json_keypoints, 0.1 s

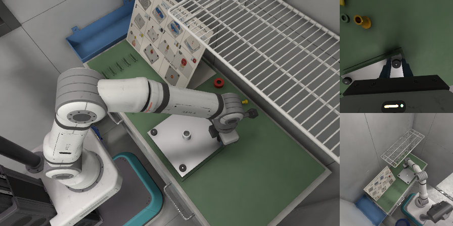R 532 -256 56, 1 0 -100, -29 -96 0, 29. Base. Camera 262 -434 868, 21 41 -89, 80 -60 -9
{"arm": {"points": [531.5, -256.2, 176.4, 539.3, -232.7, 56.5, 525.1, -279.4, 56.4]}, "base": [0.0, 0.0, 0.000]}

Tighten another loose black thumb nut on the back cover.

{"arm": {"points": [531.7, -256.2, 176.7, 539.5, -230.8, 56.8, 525.2, -281.3, 56.7]}}
